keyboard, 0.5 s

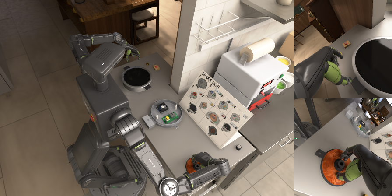R 318 1182 494, 1 100 1, -52 0 85, 44, tips 15 14 124, 23 73 125, 6 74 125, -10 41 65, -22 39 59. L -84 1092 1322, 6 98 -18, -94 -1 -35, 47, tips 15 -4 124, 15 -90 125, 6 -44 74, -10 -41 66, -21 -39 59. Base. Camera 1205, 2 76 65, 100 -2 0

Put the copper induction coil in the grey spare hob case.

R> f1 x5 thumb 0 2 0 index 0 3 0 middle 0 2 0 ring 0 0 2 little 0 0 1
